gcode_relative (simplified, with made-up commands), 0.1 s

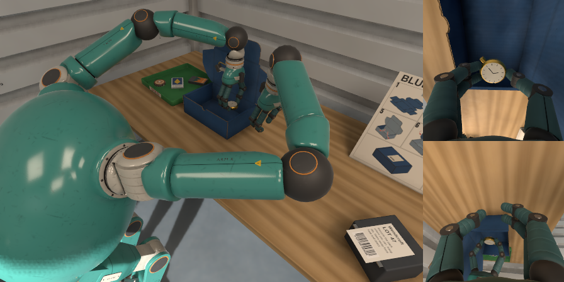R 509 -246 936, 14 22 -97, -99 9 -12, 26, tips 0 -22 146, 12 21 147, -12 21 146. L 557 -64 900, 0 0 -100, 100 0 0, 40, tips 0 30 145, 12 -28 146, -12 -28 146. Base. Camera -54 -615 1424, 51 56 -65, 74 -68 0

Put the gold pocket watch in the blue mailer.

T1 G91 G1 X0.0 Y0.0 Z0.0 A0.0 B0.0 C0.0 S25.3
T2 G91 G1 X0.1 Y-2.3 Z-21.4 A0.3 B-0.1 C0.2 S25.6
